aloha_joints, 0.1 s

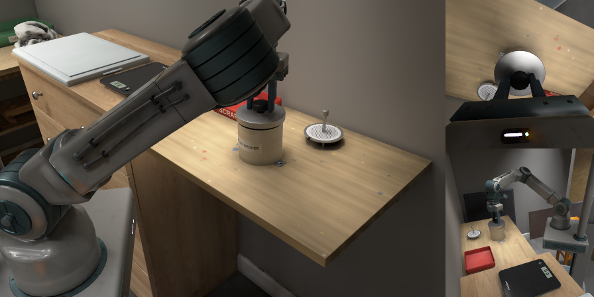R joints 17 56 88 96 -56 84 -163, 479 282 133, 0 1 -100, -87 49 1, 38. Torso joints 483. Base. Camera 316 -531 525, 7 85 -52, 99 -12 -5
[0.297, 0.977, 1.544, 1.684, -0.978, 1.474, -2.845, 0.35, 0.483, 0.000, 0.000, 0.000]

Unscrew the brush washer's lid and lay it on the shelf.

[0.278, 0.910, 1.536, 1.674, -0.905, 1.481, -2.662, 0.00, 0.483, 0.000, 0.000, 0.000]
